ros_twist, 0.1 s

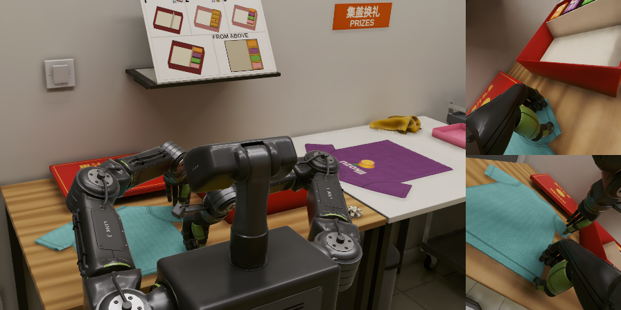R 378 -78 16, 0 0 -100, 100 1 0, 34, tips 15 22 124, 22 71 125, 4 72 125, -12 72 122, -27 74 110. L 578 -138 24, -1 0 -100, -84 54 1, 34, tips 15 -23 125, 21 -71 125, 4 -71 125, -12 -72 122, -28 -74 109. Base. Camera -644 434 731, 80 -47 -37, -50 -87 4

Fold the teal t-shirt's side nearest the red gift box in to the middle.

right_twist: {linear: {x: 0.004, y: 0.004, z: -0.002}, angular: {x: 0.00, y: 0.00, z: 0.00}}
right_gripper: {position: 0.028}
right_thumb: {thumb_x: 0.008, thumb_y: 0.055, thumb_z: -0.010}
right_index: {index_x: -0.006, index_y: -0.026, index_z: -0.005}
right_middle: {middle_x: 0.000, middle_y: -0.019, middle_z: -0.005}
right_ring: {ring_x: 0.000, ring_y: -0.030, ring_z: 0.000}
right_little: {little_x: 0.000, little_y: -0.029, little_z: 0.000}
left_twist: {linear: {x: 0.006, y: -0.002, z: 0.002}, angular: {x: 0.00, y: 0.00, z: 0.00}}
left_gripper: {position: 0.029}
left_thumb: {thumb_x: -0.001, thumb_y: -0.047, thumb_z: -0.010}
left_index: {index_x: 0.000, index_y: 0.015, index_z: -0.005}
left_middle: {middle_x: 0.000, middle_y: 0.014, middle_z: -0.010}
left_ring: {ring_x: 0.000, ring_y: 0.010, ring_z: 0.000}
left_little: {little_x: 0.000, little_y: 0.009, little_z: 0.000}
cmd_vel: {linear: {x: 0.000, y: 0.000}, angular: {z: 0.00}}
